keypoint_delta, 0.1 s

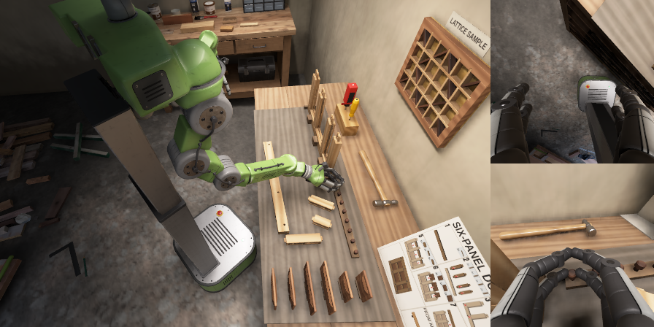R 341 925 600, 90 42 -11, -11 -1 -99, 0, tips 19 -6 145, 18 5 145, -18 12 147, -18 -13 146. L -203 758 1110, 0 100 0, 65 0 -76, 126, tips 18 74 147, 18 -74 147, -18 -74 147, -18 74 147. Base. Camera 989, -6 78 62, 100 8 0

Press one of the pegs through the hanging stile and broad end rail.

R500497500501500504500500495t500511495i500483492m500479490r500520491 L500500500 B500500500
